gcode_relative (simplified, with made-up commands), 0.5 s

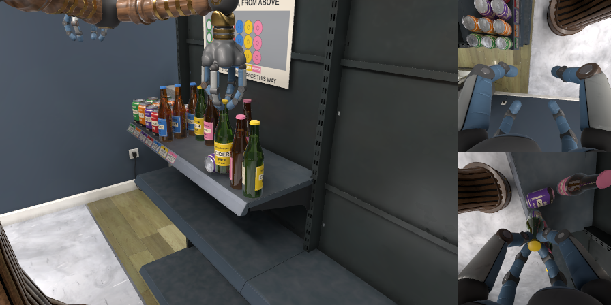R 612 -279 256, 0 0 -100, 51 -86 0, 19, tips 0 -19 179, 19 0 179, 0 20 178, -20 0 179. L 439 522 403, 0 0 -100, -63 -78 0, 100, tips 0 60 179, 59 0 179, 0 -60 179, -59 0 179. Base. Camera 62 -1096 502, 53 76 -38, 82 -57 1

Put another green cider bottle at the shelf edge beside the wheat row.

T1 G91 G1 X-60.8 Y53.1 Z0.3 A0.1 B-0.2 C-8.5 S3.9
T2 G91 G1 X-0.4 Y0.0 Z0.1 A0.0 B0.0 C0.0 S99.6
